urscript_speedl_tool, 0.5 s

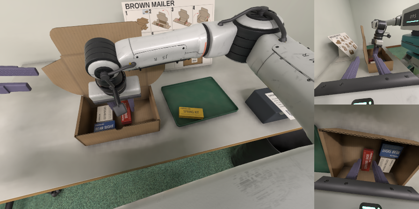R -121 398 290, -6 97 25, -98 0 -22, 44. L -367 251 289, 96 17 22, 23 0 -97, 56. Base. Head -16 52. Camera 1233, 0 79 62, 100 0 0

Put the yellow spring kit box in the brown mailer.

speedl(in_tool([-0.010, -0.082, -0.162, 0.06, -0.01, 0.20]), a=5) # right
rq_move(167) # right
speedl(in_tool([0.000, 0.000, 0.000, 0.00, 0.00, 0.00]), a=5) # left
rq_move(144) # left
set_base([0.000, 0.000, 0.000])
set_head([0.00, 0.00])
